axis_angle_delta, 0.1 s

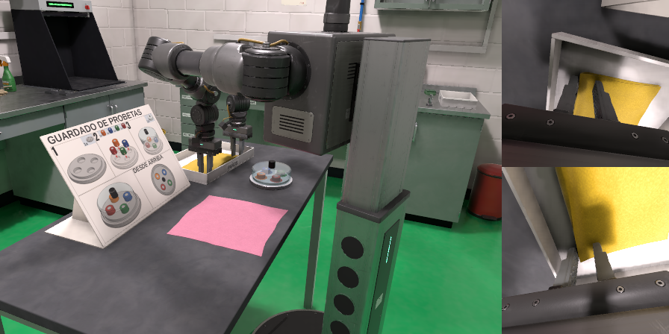R 534 -182 23, 0 0 -100, 98 21 0, 24. L 487 41 22, 0 0 -100, 98 21 0, 24. Base. Camera -444 927 532, 59 -72 -36, -77 -64 3

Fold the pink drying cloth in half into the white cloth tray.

right position: 0.0 0.0 0.7; rotation: -0.47 0.80 -0.37 0.1
left position: -0.1 -0.1 0.6; rotation: 0.03 0.91 -0.42 0.1
base: 0.0 0.0 0.0
